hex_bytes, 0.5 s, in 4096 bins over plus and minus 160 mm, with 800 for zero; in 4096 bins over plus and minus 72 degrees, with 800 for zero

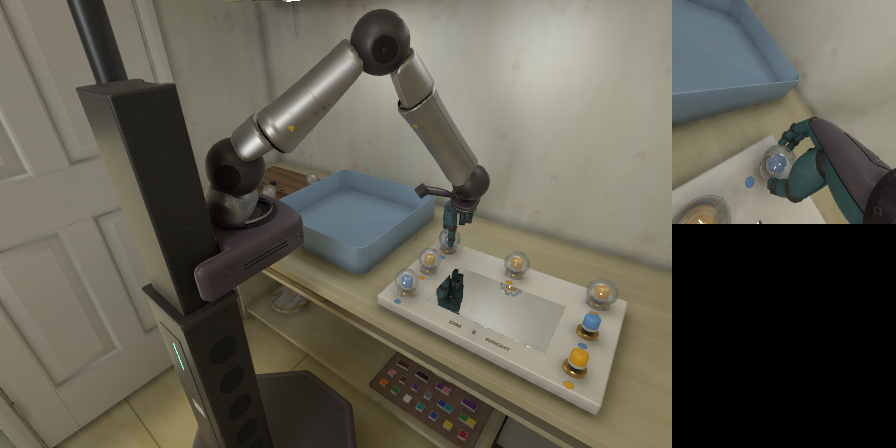R 282 526 832, 0 100 0, 21 0 98, 48, tips 15 15 125, 24 77 125, 6 77 125, -10 43 56, -22 42 51. Base. Camera 606, -3 49 87, 100 5 0

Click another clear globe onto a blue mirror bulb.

7FD7FC878800800800A9281388C7A87FC7BB7DC8047CD7E6800800800800800800800800800
